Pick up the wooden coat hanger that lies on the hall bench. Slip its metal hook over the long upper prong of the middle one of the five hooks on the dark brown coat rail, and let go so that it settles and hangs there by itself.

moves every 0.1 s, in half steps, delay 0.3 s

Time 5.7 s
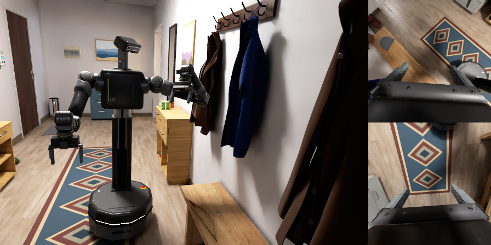C515 R367623490500600500596500526110e337594554 L495557567482586451417513553110e529557636

R497540499e534534498 L489540496e512520558
R498546501e534536498 L491544495e512522558
R498542501e534536498 L491540495e511520556
R498544501e532536499 L489542496e511522556
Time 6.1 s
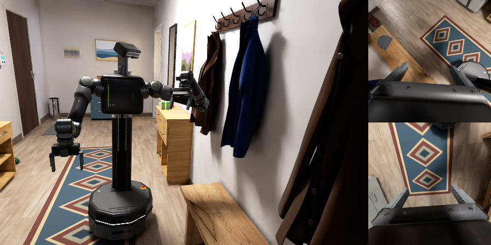C515 R367632490500600500596500526110e337603554 L495566567482586451417513553110e529566637

R497542499e532536499 L490542498e511522556
R496546502e532538499 L492546497e512524558
R496548502e533538501 L491546495e511526556
R498546501e532536499 L491542495e510524554
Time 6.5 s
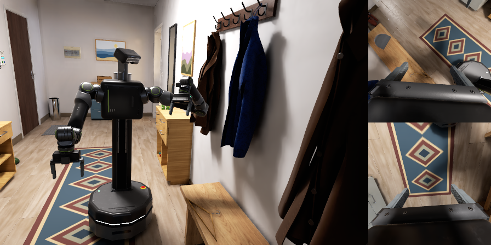C515 R368642490500600500596500526110e337613554 L495575567482586451417513554110e529575637

R498544501e532536499 L489542496e510522554
R498542501e532536499 L489542496e510522554
R498542501e532534499 L491540495e511522552
R498538501e532532497 L492536497e511520552
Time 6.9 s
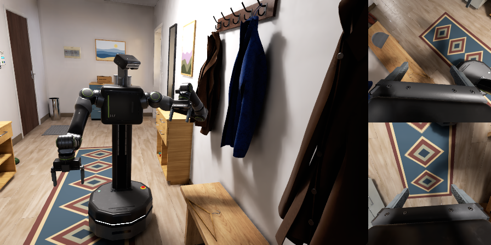C515 R367651490500600500596500526110e337622554 L495585567482586451417513554110e529584637

R497532499e531532495 L492530497e512518547
R497524499e531522495 L491522495e512510547
R498518501e530512498 L491516495e511502550
R498510501 L490510498
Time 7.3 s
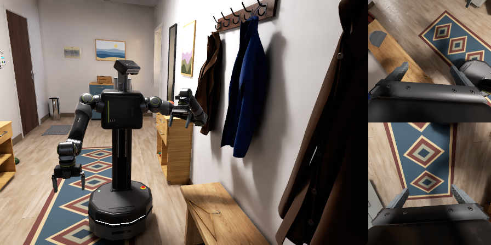C515 R367659490500600500596500526110e338631553 L495593567482586451417513554110e529592637

hold
R496504502
hold
hold
